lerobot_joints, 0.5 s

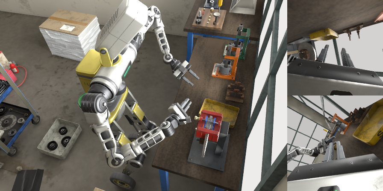R joints 15 22 -43 105 -88 32 -17, 397 80 926, 27 96 -6, 66 -23 -72, 11. L joints 0 87 -50 131 -49 -31 91, 392 274 889, 86 -31 -40, 47 79 39, 40. Torso joints 418. Base. Camera 550 -742 1989, -29 58 -76, 94 34 -10
{"right_j1.pos": 14.7, "right_j2.pos": 21.6, "right_j3.pos": -42.6, "right_j4.pos": 105.4, "right_j5.pos": -88.4, "right_j6.pos": 31.6, "right_j7.pos": -17.3, "right_grip.pos": 10, "left_j1.pos": 0.3, "left_j2.pos": 87.4, "left_j3.pos": -50.2, "left_j4.pos": 130.6, "left_j5.pos": -48.7, "left_j6.pos": -31.5, "left_j7.pos": 90.6, "left_grip.pos": 37, "t1.pos": 417.5, "forward.pos": 0.0, "left.pos": 0.0, "turn_left.pos": 0.0}

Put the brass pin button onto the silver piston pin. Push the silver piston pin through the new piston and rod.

{"right_j1.pos": 14.7, "right_j2.pos": 21.7, "right_j3.pos": -42.6, "right_j4.pos": 105.4, "right_j5.pos": -88.3, "right_j6.pos": 31.6, "right_j7.pos": -17.4, "right_grip.pos": 0, "left_j1.pos": 3.0, "left_j2.pos": 74.1, "left_j3.pos": -56.6, "left_j4.pos": 129.6, "left_j5.pos": -93.0, "left_j6.pos": -24.7, "left_j7.pos": 112.7, "left_grip.pos": 37, "t1.pos": 417.9, "forward.pos": 0.0, "left.pos": 0.0, "turn_left.pos": 0.0}
